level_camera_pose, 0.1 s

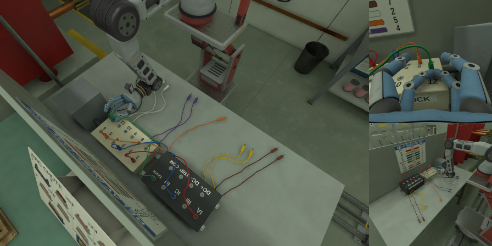R -309 726 406, -64 0 -77, -77 9 63, 61, tips 19 -48 147, 18 29 147, -18 11 143, -18 3 140. Base. Camera 830, 1 89 45, 100 -1 0
R423681351436500423423509563061t500500500i500500500m500500500r500500500 B500500500

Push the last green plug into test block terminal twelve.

R423682351437499423423509563060m500459470r500533469
